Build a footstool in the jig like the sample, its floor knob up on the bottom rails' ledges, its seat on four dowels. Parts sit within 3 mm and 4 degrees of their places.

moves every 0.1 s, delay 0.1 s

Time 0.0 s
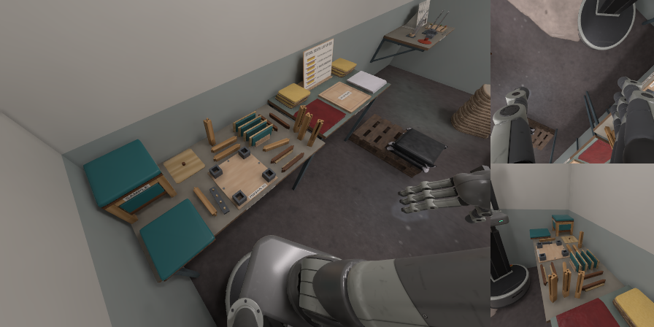C554 R654630299500600500405500533152t500408676i530590678m500590678r470590678e577525248 E519555

hold
R500497500
R500491500e500491500
R500485500e501484500
R500486500e501484500
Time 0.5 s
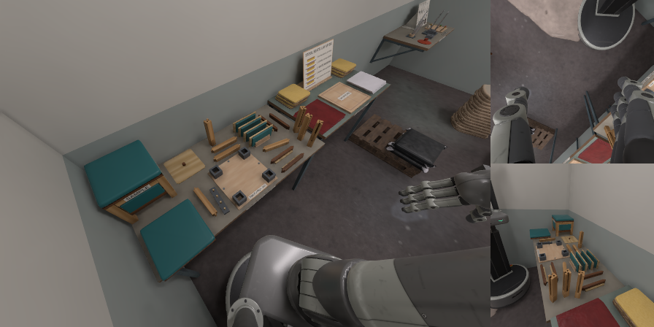C554 R654629299500600500405500533152t500408676i530590678m500590678r470590678e577526248 E519555

R500492500e501491500
hold
hold
R496499507500499500500t500501500i500499500m500499500r500499500
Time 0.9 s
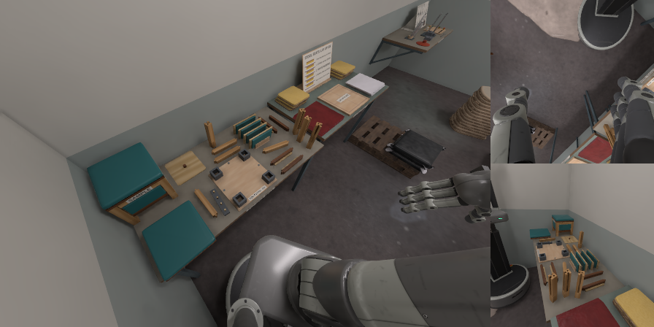C554 R653630299500600500405500532152t500408676i530590678m500590678r470590678e577525248 E519555

R492498515500498500500t500510500i500490500m500490500r500490500
R486497526500497500500t500512500i500488500m500488500r500488500
R481496536500496500500t500511499i500489499m500489499r500489499
R476494545500495500500t500508499i500490499m500490499r500490499
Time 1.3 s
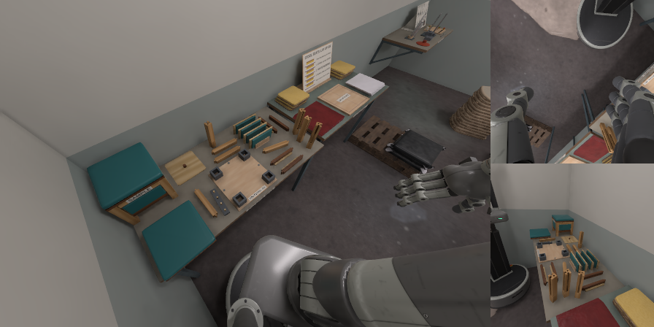C554 R647628312500600500404500527134t500420676i530577678m500577678r470577678e577525251 E519555

R472494552500494500500t500507500i500489500m500489500r500489500
R470494555500493500500t500506500i500488500m500488500r500488500
R470494555500493500500t500507500i500488500m500488500r500488500
R471494554501494500500t500507500i500488500m500488500r500488500
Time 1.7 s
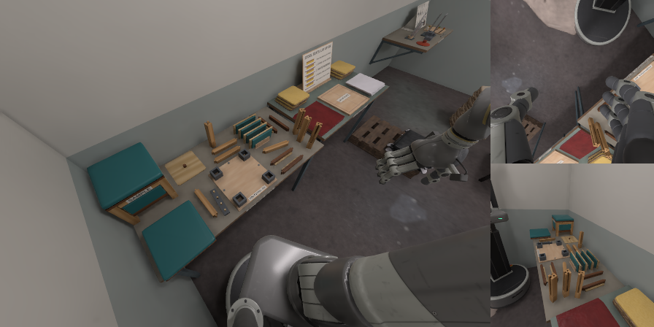C554 R635626334500600499402500519115t500426676i530564678m500564678r470564678e581527257 E519555

R473494551501494500500t500508499i500488500m500488500r500488500
R478495540501495500500t500509499i500488500m500488500r500488500
R485497528501497500500t500510499i500495500m500495500r500495500
R493498514501498500500t500510500i500495500m500495500r500495500e508504505
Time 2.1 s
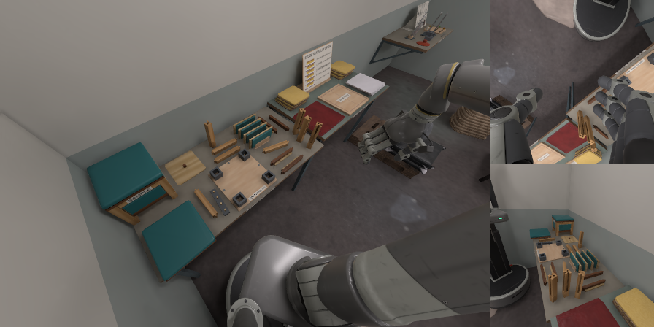C554 R626624352500600500401500512093t500436676i530551678m500551678r470551678e585530265 E519555

R498499504t500511500i500496500m500496500r500496500
Rt500511500
Rt500502500i500498500m500498500r500498500
Rt500512499i500492499m500492499r500492499
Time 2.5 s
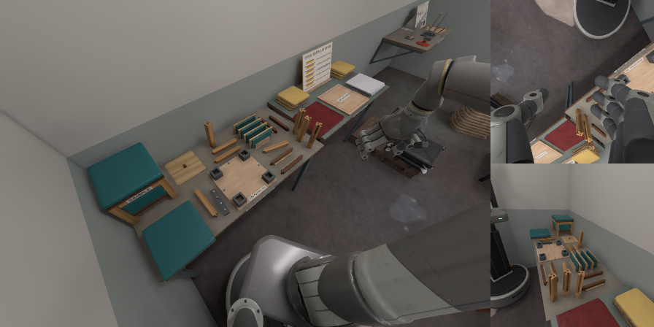C554 R625624353500600500401500511079t500446676i530548678m500548678r470548678e587530265 E519555

Rt500502500i500499500m500499500r500499500
Rt500512499i500495500m500495500r500495500 B506500500
Rt500500501i500503500m500503500r500503500 B518500500
Rt500499500i500503500m500503500r500503500 B530500500
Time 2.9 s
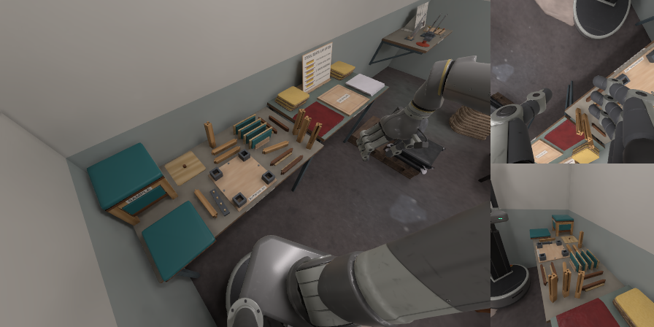C554 R625623353500600501401500511067t500454675i530544678m500544678r470544678e587530266 E519555

B541500500
Rt500498500 B550500500
B556500500
B561500500
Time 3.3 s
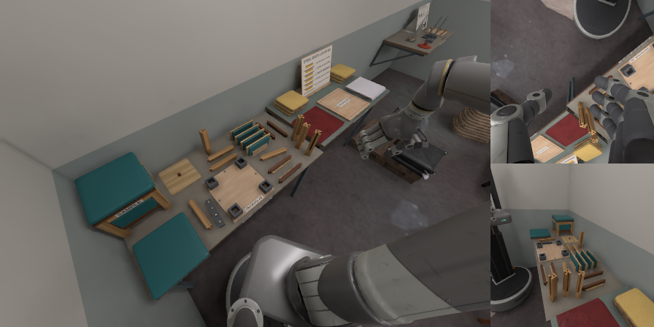C554 R625623353500600501401500511074t500450676i530547678m500547678r470547678e587530265 E519555

B563500500
B563500499
B560500499
B554500500
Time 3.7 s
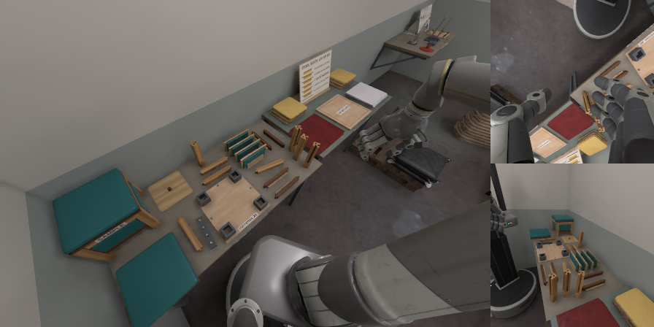C554 R625624353500600500401500511074t500450676i530547678m500547678r470547678e586530265 E519555

B546500500
B537500500
B525500500
B513500500
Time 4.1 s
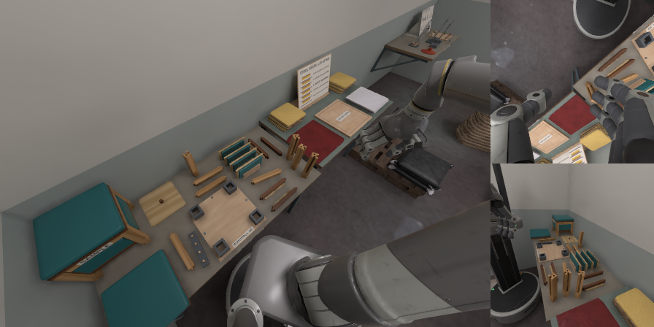C554 R625624353500600500401500511074t500450676i530547678m500547678r470547678e586530263 E519555

R499499498500500500500
R499499498
hold
hold
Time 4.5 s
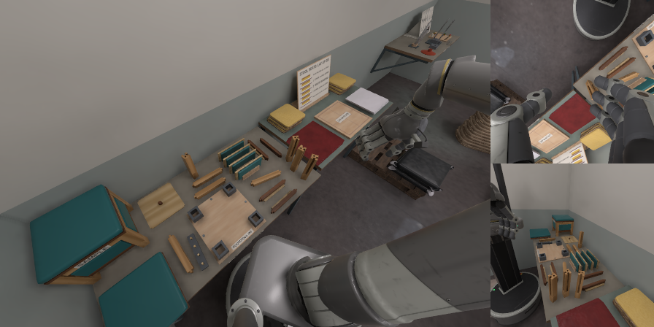C554 R625624353500600500401500511074t500450676i530547678m500547678r470547678e587530265 E519555

hold
hold
R494504509500499500500
R487510521500498500500
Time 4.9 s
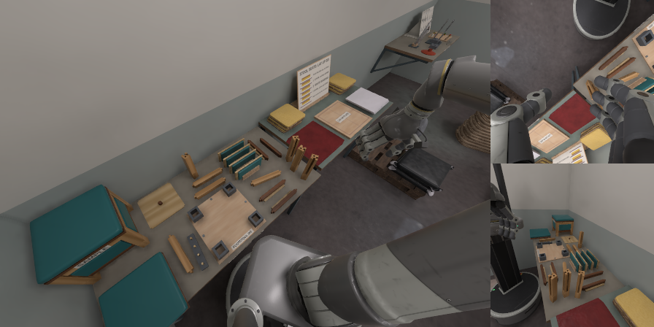C554 R623625356500600500400500510074t500450676i530547678m500547678r470547678e587531266 E519555

R480517534500497500500
R474521543500497500500
R470523547500497500500
R469523548501496500500
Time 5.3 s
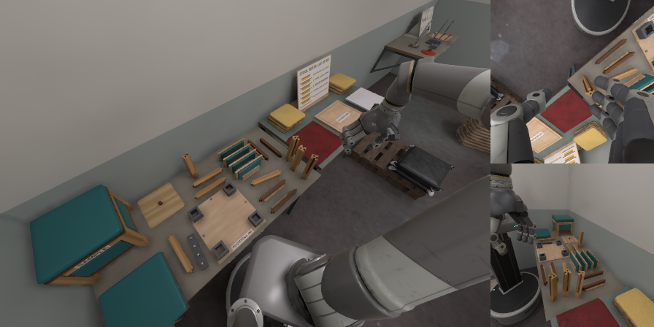C554 R614633372500600499400500506074t500450676i530547678m500547678r470548678e593538279 E519555

R469523548501496500500
R470523549501496499500
R470524550501496499500
R469524549501496500500
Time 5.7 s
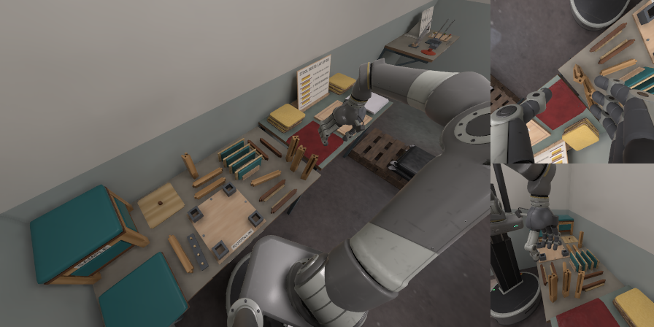C554 R601643393500600499400500500074t500450676i530548678m500548678r470548678e595549298 E519555

R469523548501496500500
R470523548501495500500e490535543
R470525549502495500500e486538542
R471528548502496500500e480540541
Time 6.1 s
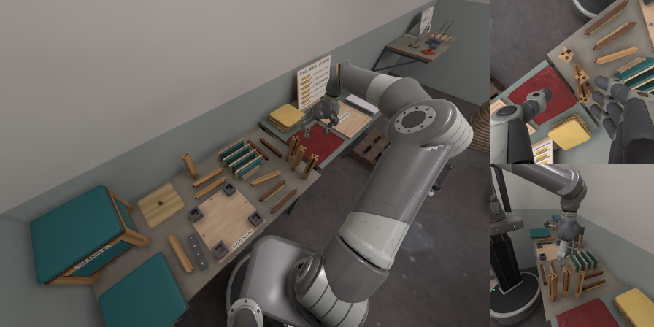C554 R587654414499600499400499493074t500450676i530548678m500548678r470548678e590565318 E519555

R474534541501497499500e479541537
R479539534501497499500
R488536522
R496528510
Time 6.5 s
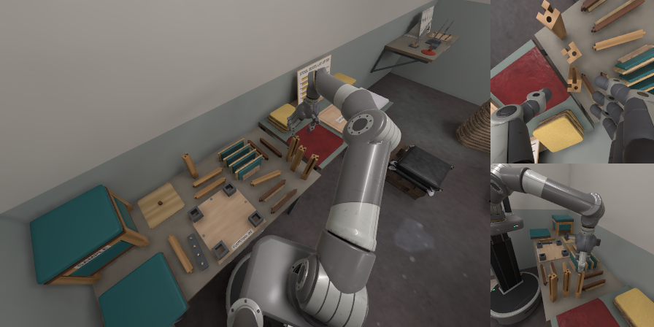C554 R578670429500600498401500489074t500450676i530548678m500548678r470548678e581582332 E519555

R500514503
R500504500
hold
hold
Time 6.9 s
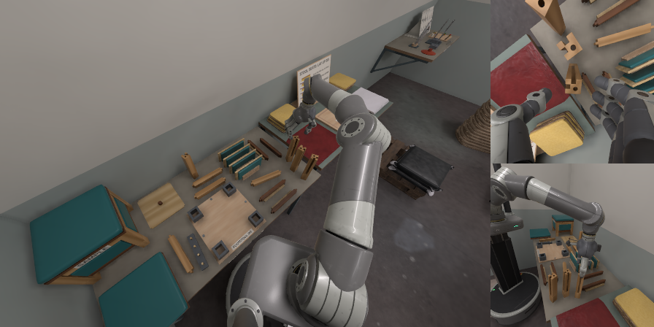C554 R578674430500600500401500489074t500450676i530548678m500548678r470548678e581584333 E519555

hold
hold
R499509499t500508500i500492500m500492500r500492500
R498519498t500512500i500488500m500488500r500488500
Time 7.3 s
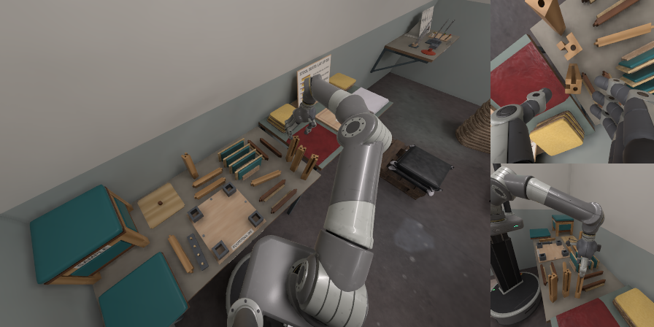C554 R578675430500600500401500489072t500451676i530547678m500547678r470547678e582584334 E519555

R499529499t500512500i500488500m500488500r500488500
R500534500t500512500i500488500m500488500r500488500
R500537500t500512500i500488500m500488500r500488500
R500536499t500512500i500488500m500488500r500488500
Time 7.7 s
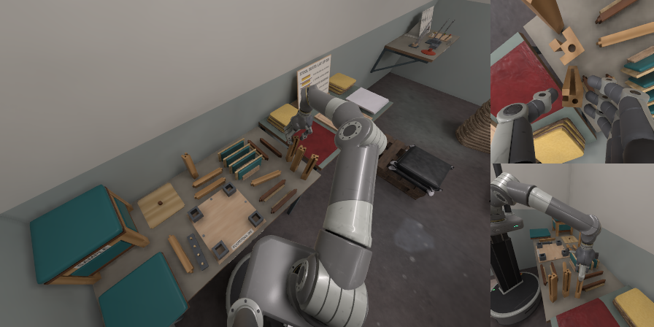C554 R577689429500600499401500489043t500465676i530531678m500531678r470531678e582591335 E519555

R500529499t500512500i500488500m500488500r500488500
R500521500t500503499i500499500m500499500r500499500
R500515500t500512495i500496498m500494497r500496498
R500512500t500522490i500492496m500487495r500492496
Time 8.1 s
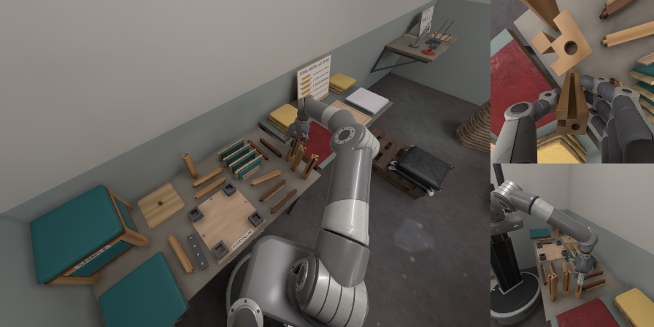C554 R577699429500600500401500489031t500473675i530523678m500527678r470524678e582596337 E519555

R500507500t500527488i500487495m500483494r500487495
Rt500523491i500490497m500480494r500490497
Ri500493498m500475493r500493498
Rt500518493m500471492
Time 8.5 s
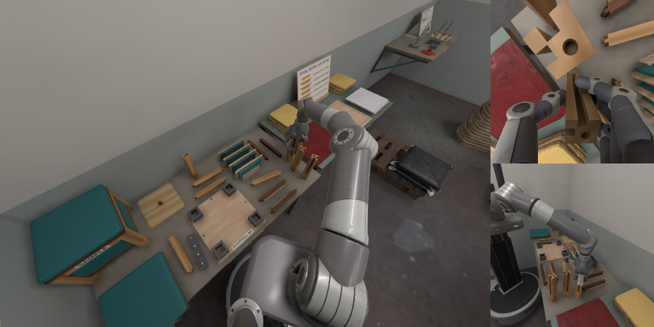C554 R577700430500600500401500489028t500481672i530511673m500533678r470511673e583597337 E519555

Rt500518493i500497500r500497500
Rm500470492
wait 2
R499493499e503496497
R496481497500501499500t500517493
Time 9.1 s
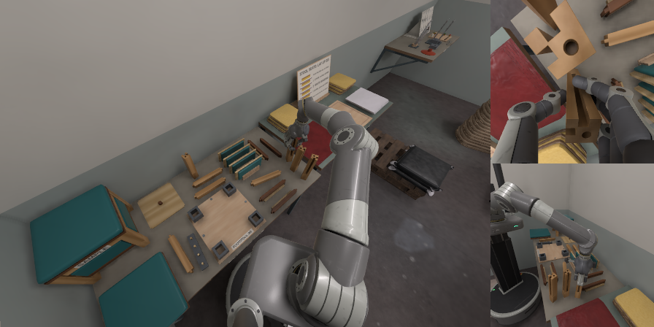C554 R577699429500600500401500489028t500481673i530508673m500533679r470508673e583596336 E519555

R486468492501504499500t500516494
R473462484501507499500t500515495
R461469477501510499500t500514495i500501501r500501501
R454479473501512499500t500513495i500502501m500471491r500502501
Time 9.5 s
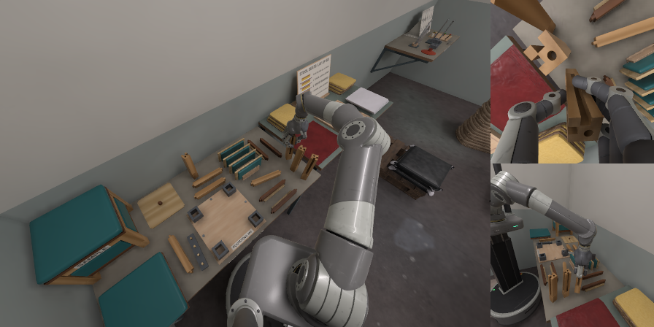C554 R569687425501600502400501497028t500480674i530508673m500532680r470508673e582580332 E519555

R450486471501513499500t500513495m500474492
R450488471501514498500t500511496i500502501m500477493r500502501e484471490
R449490471501514498500t500510497i500502501m500476493r500502501
R450490471501513499500i500502501m500474492r500502501
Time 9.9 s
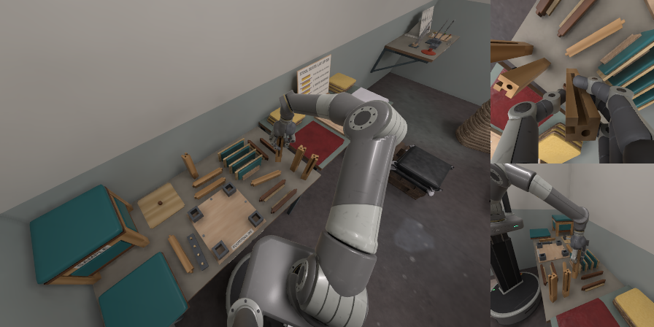C554 R547681412505600504402504518029t500480674i530510674m500532680r470510674e575567327 E519555

R449490471500513499500t500510497
R450490471500513498500t500510497i500502501m500477493r500502501
R449490471501513498500t500509497m500481495
R449490471501513498500t500509497i500502501r500502501
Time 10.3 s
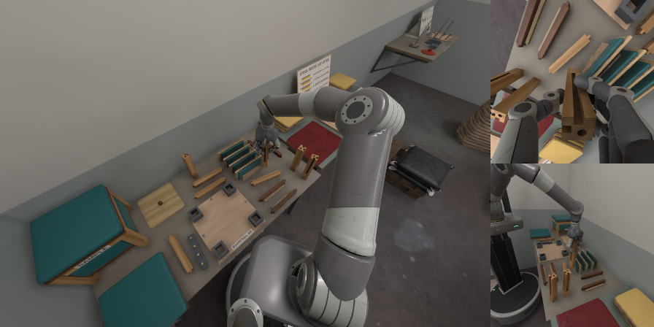C554 R522677398509600504408507539029t500478676i530512675m500530680r470512675e562557324 E519555

R450490471500513498500t500508497i500502500r500502500e473490496
R450491471500513499500t500507498m500480494
R450491471500513499500
R449490471500513498500t500508497m500479493
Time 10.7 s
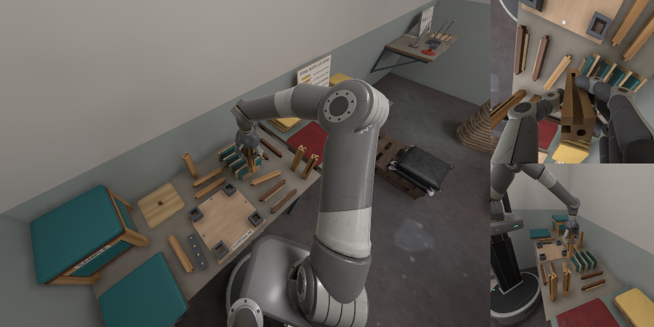C554 R502673386512599503417508555029t500477676i530514675m500530680r470514675e549553322 E519555

R449491471500513498500t500509496
R450496472500513498500
R455507474500512498500t500512496r500499500
R461518477499510498500t500514495i500498500m500479493r500498500
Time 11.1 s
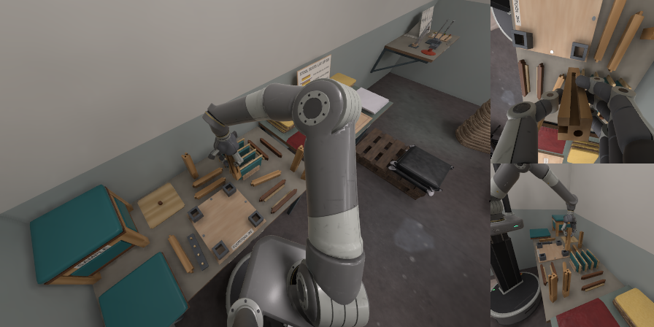C554 R478672373516599500432511572029t500476676i530514675m500529679r470514675e535554321 E519555

R476524486499506499500t500516494i500497499m500478492r500497499
R490523495500503500500m500477492e492514510
R499513499t500515495
hold
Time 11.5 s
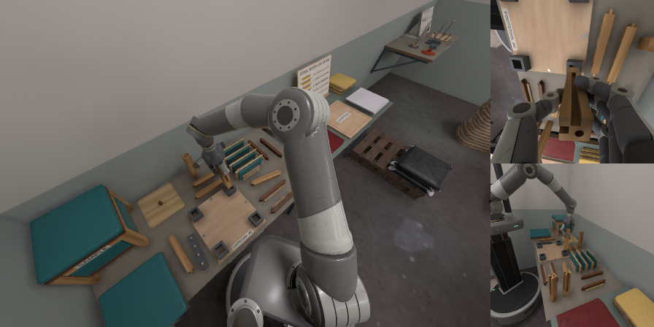C554 R471681369518598498437513576029t500477675i530512675m500529679r470512675e529560325 E519555

R500499500
hold
R501501500t500513496i500500501m500478493r500501501
R502506498501499500500i500501501
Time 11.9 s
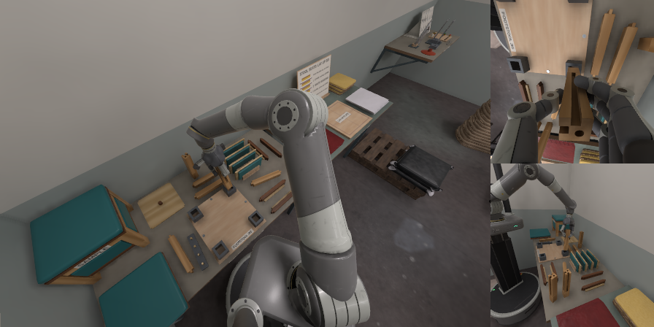C554 R471681369517598499436512576029t500477676i530512675m500529679r470512675e529560325 E519555

R502510496502499499500
R501509496t500512496m500479493
R499506499i500501500m500480493
R498503500t500511497m500480494r500501500
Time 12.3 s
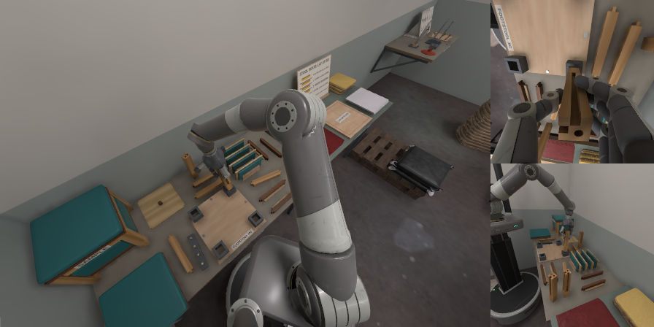C554 R472685368518598500436511576029t500476676i530512675m500529679r470513676e528561325 E519555

R496501500t500510497m500480493
R495500500i500501500m500479493
R497501500
R504503501501500503500
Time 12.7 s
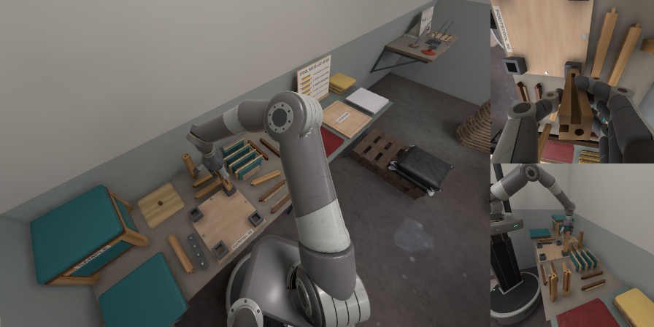C554 R470686368518598500436512576029t500476676i530513675m500529679r470514676e527562326 E519555

R509506500501500506500
R515507499501500509500
R517509498501500511500
R515512498501500509500
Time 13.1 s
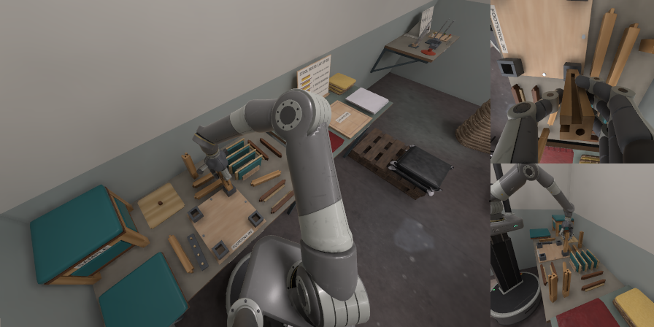C554 R475690368507600502435503576029t500476676i530514676m500528679r470514676e536559326 E519555

R510513499500500506500
R505513499500500503500
R502512500
R500509500
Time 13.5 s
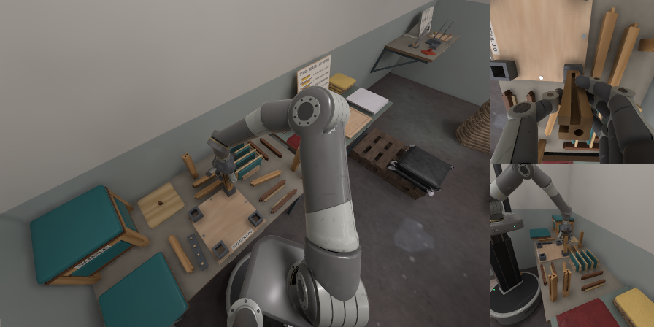C554 R478695367501600502435499576029t500476676i530514676m500528679r470514676e540561327 E519555

R500505500
R500502500
hold
hold
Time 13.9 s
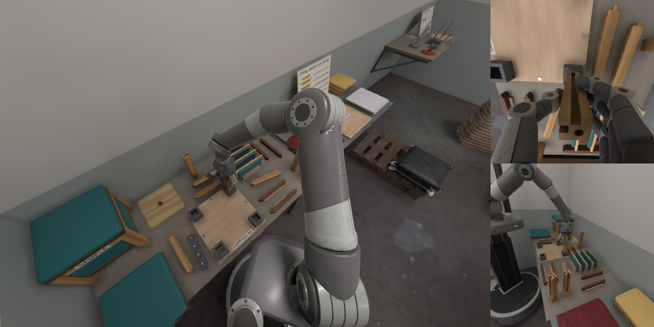C554 R478697368501600502435499576029t500476676i530514676m500528679r470514676e540562328 E519555

Rt500506498m500489497
Rt500501500m500499500
Rt500498500i500502500m500501500r500502500
R501500500t500497500i500503500m500502500r500503500
Rt500496500i500505500m500503500r500505500
Rt500492499i500511501m500507499r500512501
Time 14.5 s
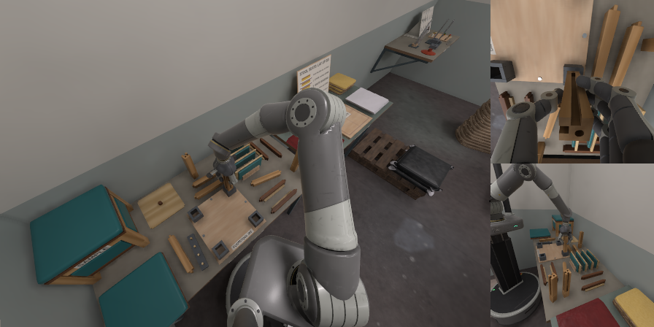C554 R478697368501600502435499576035t500473676i530516675m500531679r470516676e540562328 E519555

Rt500485500i500520502m500514499r500521502
R500498499t500479500i500526502m500520499r500526502
R500492499i500522502m500513500r500522502
R500484500i500514501m500505500
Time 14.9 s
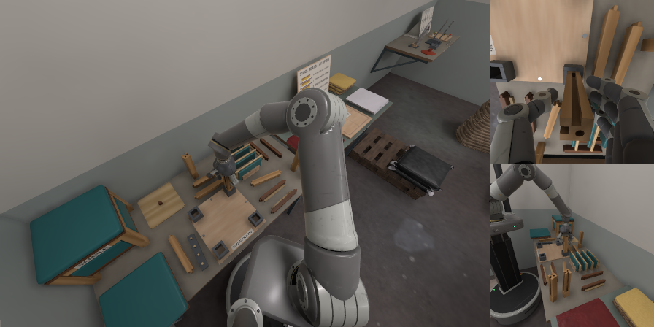C554 R478694367501600502435499576072t500454676i530543678m500549679r470544678e540561327 E519555

R500473500r500506500e509488491
R501464500i500503500
R504453501500502500500
R509449504499504500500
